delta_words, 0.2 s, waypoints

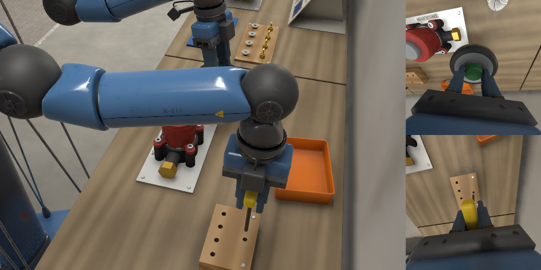R 87 549 414, 0 100 0, 97 0 -26, 22. L 46 552 795, 17 98 -13, 55 1 83, 39. Base. Camera 711, 1 70 72, 100 -2 0

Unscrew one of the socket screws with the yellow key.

R right 1 up 1 tipaway 0 close 22 L right 31 down 21 away 39 tipaway 0 close 10 B500500500
